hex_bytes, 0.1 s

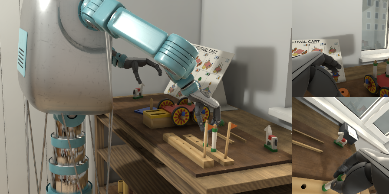R 212 456 1496, 0 100 0, 99 0 -13, 7, tips 15 34 125, 21 57 126, 4 56 126. L 23 384 2020, 52 65 -56, -85 34 -40, 89, tips 15 5 124, 21 -98 125, 4 -99 125. Base. Camera 1307, 0 23 97, 100 -2 0

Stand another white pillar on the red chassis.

8008007E6800800800FFF800800800800800800800800800800800800800800800134800800800800800800800800800800800800
